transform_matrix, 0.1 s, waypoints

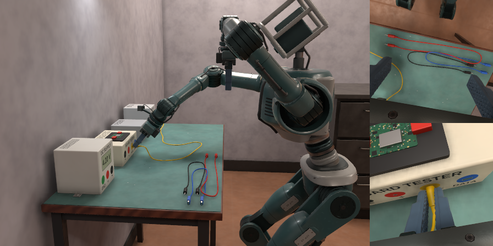R 668 -86 833, 63 1 -77, 0 -100 -1, 11. L 281 61 1112, 0 0 -100, 0 100 0, 110. Base. Camera 287 1343 1280, 11 -96 -24, -99 -12 -1
right matrix: 0.775 -0.003 0.632 0.668 -0.010 -1.000 0.008 -0.086 0.632 -0.012 -0.775 0.833; gripper: 0.011
left matrix: -1.000 0.000 0.003 0.281 0.000 1.000 -0.001 0.061 -0.003 -0.001 -1.000 1.112; gripper: 0.110
base: 0.000 0.000 0.000

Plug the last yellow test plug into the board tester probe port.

right matrix: 0.761 -0.001 0.648 0.678 -0.010 -1.000 0.010 -0.086 0.648 -0.014 -0.761 0.835; gripper: 0.000
left matrix: -1.000 0.000 0.001 0.282 0.000 1.000 -0.002 0.061 -0.001 -0.002 -1.000 1.112
